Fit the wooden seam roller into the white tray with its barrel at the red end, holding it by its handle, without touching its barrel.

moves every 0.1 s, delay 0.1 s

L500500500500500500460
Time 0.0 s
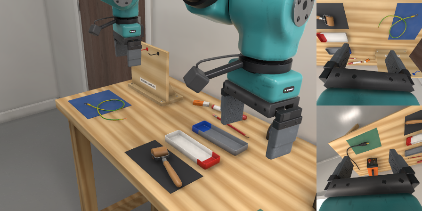C527 R542567351501600501456500590094 L482578476501600500456500590094

L503504494500495500460
L508509484500488500460
L514516473500481500465
L518521465500476500500
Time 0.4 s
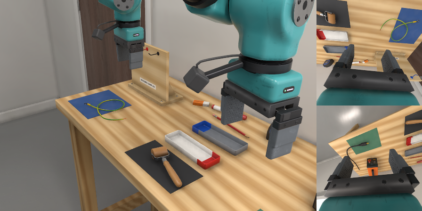C527 R542567351501600501456500590094 L485582469501600500441500581063

L520523461500473500500
L520524460500471500500
L520524460500472500500
L520524460500472500500
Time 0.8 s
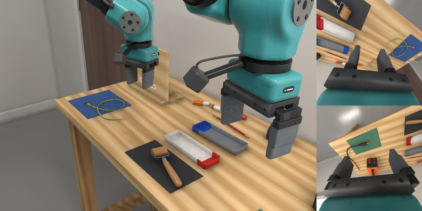C527 R542567351501600501456500590094 L494593452500600501413500550046

L520525461500472500500
L519525461500473500500
L519526461500473500500
L520527461500473499500
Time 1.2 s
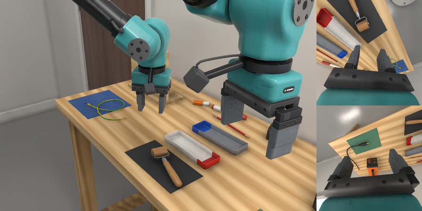C527 R542567351501600501456500590094 L502602437500600501401499515046

L520529462500474499500
L519530463499475500500
L516530469499479500500
L512529476500483500500
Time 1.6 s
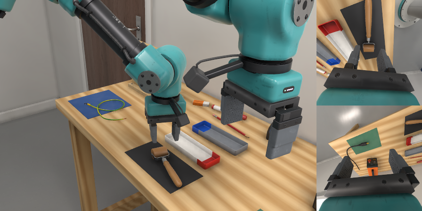C527 R542567351501600501456500590094 L511617419499600500404499474046

L507522485500489499500
L503513493
L501505499
L500502500500500500500
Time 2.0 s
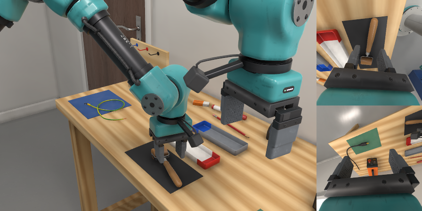C527 R542567351501600501456500590094 L513623415500600500407500464046

hold
L500500500
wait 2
L499505500500500500486
L499511500
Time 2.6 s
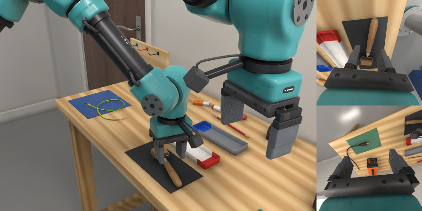C527 R542567351501600501456500590094 L513624415500600500407500464043

L500516500
L500518500
L500518500
L500515499
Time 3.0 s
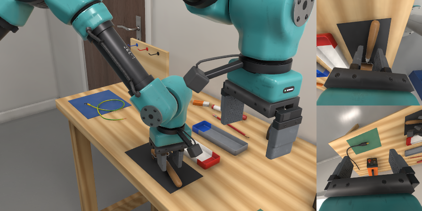C527 R542567351501600501456500590094 L513632415500600500407500464032

L500510500
L500505500
hold
hold
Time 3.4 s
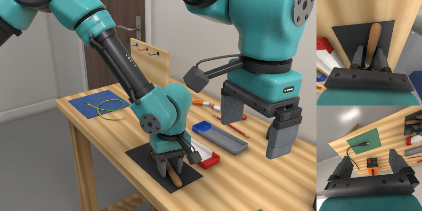C527 R542567351501600501456500590094 L513635415500600500407500464032

L500500500500500500468
hold
hold
hold
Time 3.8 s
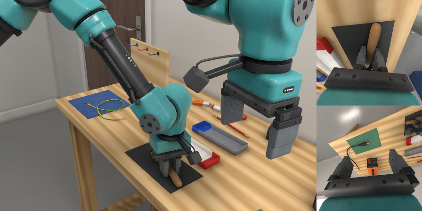C527 R542567351501600501456500590094 L513635415500600500407500464016

hold
hold
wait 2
L500491500
L500480501500501500500
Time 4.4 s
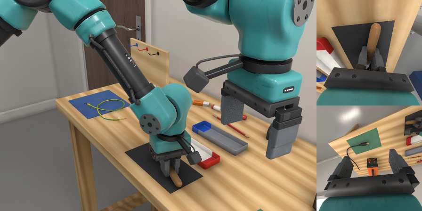C527 R542567351501600501456500590094 L513633415500600500407500464015

L502470503500509500500
L504468505500518500500
L505477508500525500500
L506490510500530501500
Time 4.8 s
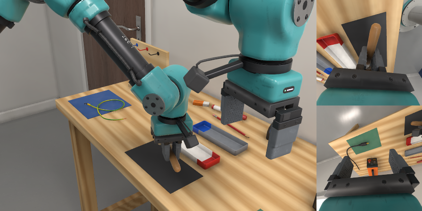C527 R542567351501600501456500590094 L514621417501600500401501488015

L506498511500533501500
L506499511500534500500
L506500511500533500500
L506501511500532500500
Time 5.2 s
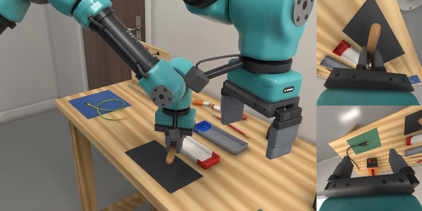C527 R542567351501600501456500590094 L517621422500600500407500537015

L507500511499533500500
L506500510499533500500
L506500510500533500500
L506500511500533499500
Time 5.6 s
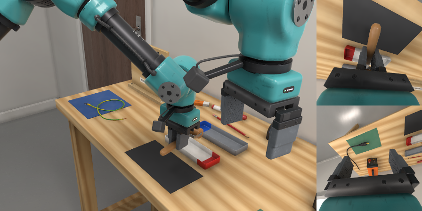C527 R542567351501600501456500590094 L519621426500600500431500573015

L506500511500533499500
L506500511500533500500
L507500510500534500500
L507501511500533500500
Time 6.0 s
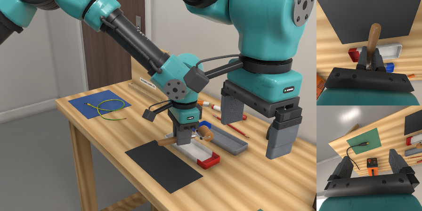C527 R542567351501600501456500590094 L522621431500600500482500598015

L506501511500533500500
L506502511500533500500
L506502510500533500500
L506503510500533500500
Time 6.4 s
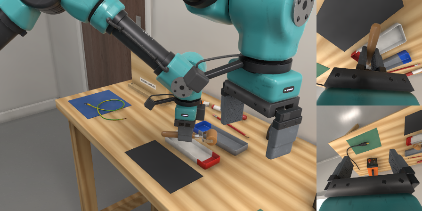C527 R542567351501600501456500590094 L525622436500600500531500595015

L506504511500533500500
L506506511500532500500
L506508509500528500500
L504509507500522500500
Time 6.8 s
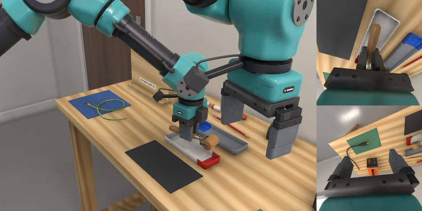C527 R542567351501600501456500590094 L528624440499600500571500570015

L502509504500514499500
L501507502500506499500
L501504501500502500500
L500501500
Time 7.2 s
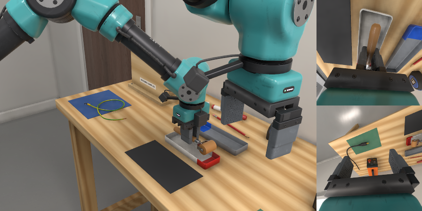C527 R542567351501600501456500590094 L528627442500600500580500560015

hold
hold
hold
L499502500
L498505500
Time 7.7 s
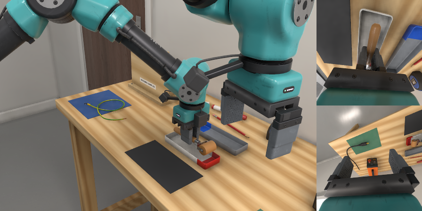C527 R542567351501600501456500590094 L528628441500600500580500560015

L498509500
L499511499
L500511499
L500509500
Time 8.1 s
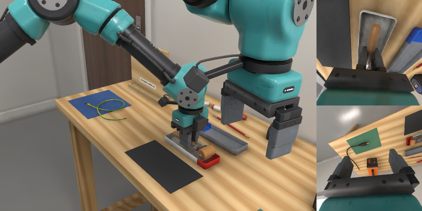C527 R542567351501600501456500590094 L528632441500600500580500560015

L500506500
L500503500
L500501500500501500500
hold
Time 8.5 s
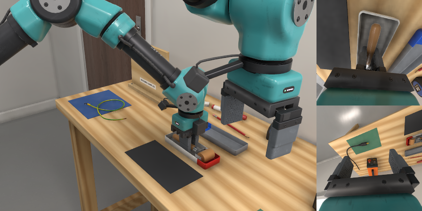C527 R542567351501600501456500590094 L528634441500600500580500560015

hold
L500500500500500500510
hold
hold
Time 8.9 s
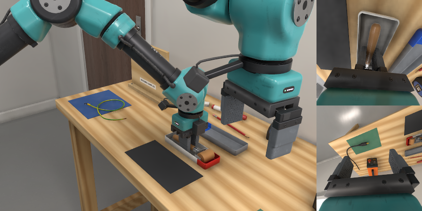C527 R542567351501600501456500590094 L527634441500600500580500560025

hold
hold
L500495500
L500489500
L500479500
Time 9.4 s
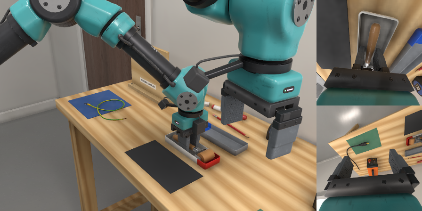C527 R542567351501600501456500590094 L527632441500600500580500560025

L500469500500500500540
L496458499500500500540
L490455498500500500540
L485461497500500500540
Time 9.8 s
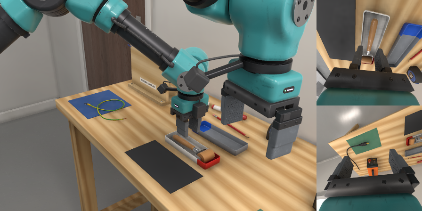C527 R542567351501600501456500590094 L525615441500600500580500560042

L483472496500500501540
L486483497500500501540
L490492498499500500534
L495498499
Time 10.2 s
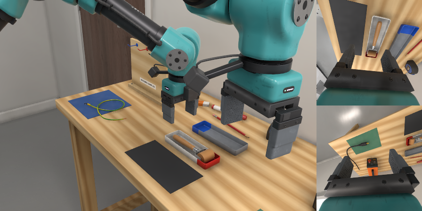C527 R542567351501600501456500590094 L519607440500600500580500560078

L498499499500500500500
hold
hold
hold
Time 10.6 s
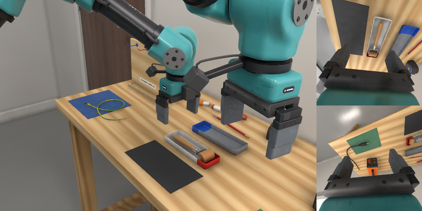C527 R542567351501600501456500590094 L519606439500600500580500560094

hold
hold
hold
hold
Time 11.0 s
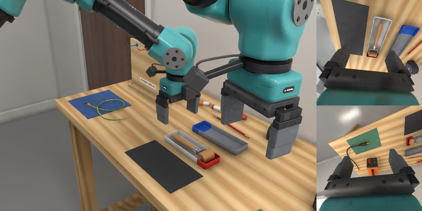C527 R542567351501600501456500590094 L519606439500600500580500560094

hold
hold
hold
hold
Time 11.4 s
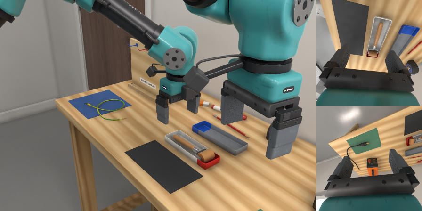C527 R542567351501600501456500590094 L519606439500600500580500560094

done
